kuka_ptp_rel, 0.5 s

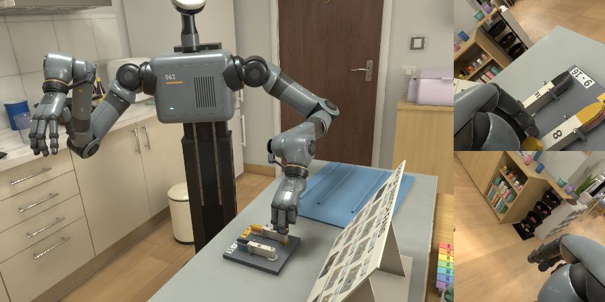R joints 19 38 9 138 41 -115 29, 480 -301 325, 0 1 -100, 100 0 0, 96, tips 17 -13 122, 29 106 123, 6 107 125, -18 107 121. L joints -3 57 -17 120 45 -55 10, 505 288 66, 1 1 -100, -91 42 0, 15, tips 17 -30 123, 25 -61 124, 6 -63 125, -13 -42 57. Torso joints 706. Base. Camera 1338 241 596, -93 -10 -34, -8 99 -7

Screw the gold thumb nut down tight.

L: PTP_REL {A1 12.50, A2 5.86, A3 -3.02, A4 -11.84, A5 38.70, A6 -6.93, A7 -50.36}
L: GRIP(0.0)
L: SET_thumb({thumb_x 0.0, thumb_y -3.8, thumb_z -0.9})
L: SET_index({index_x 0.0, index_y 2.1, index_z -0.4})
L: SET_middle({middle_x 0.0, middle_y 1.0, middle_z 0.0})
L: SET_ring({ring_x -0.2, ring_y -1.2, ring_z -1.0})
